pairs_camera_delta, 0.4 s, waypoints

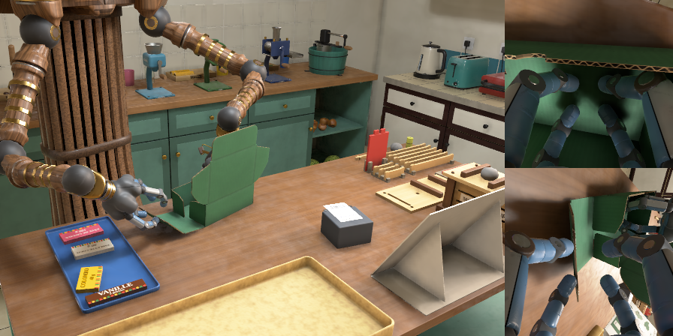R -303 123 1518, 52 32 79, 82 -45 -36, 58, tips 0 -41 178, 37 0 179, 0 37 179, -38 -1 179. L -121 104 1749, -16 96 24, -9 -25 96, 43, tips 0 31 178, 31 0 179, 0 -32 179, -32 1 179. Base. Camera 807, 2 -92 -39

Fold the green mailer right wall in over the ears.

R: position x=+41 y=-18 z=+40 rotation rx=+1.4 ry=+0.1 rz=-1.3 grip=-16 thumb thumb_x=+0 thumb_y=+7 thumb_z=-1 index index_x=-10 index_y=+0 index_z=-4 middle middle_x=+0 middle_y=-11 middle_z=-4 ring ring_x=+10 ring_y=+1 ring_z=-4 | L: position x=-3 y=+12 z=+5 rotation rx=-0.8 ry=+0.0 rz=+1.1 grip=+12 thumb thumb_x=+0 thumb_y=+11 thumb_z=+5 index index_x=-1 index_y=-1 index_z=-1 middle middle_x=+0 middle_y=+1 middle_z=-1 ring ring_x=-13 ring_y=-8 ring_z=+5 | base forward=+0 left=+0 turn_left=+0.0
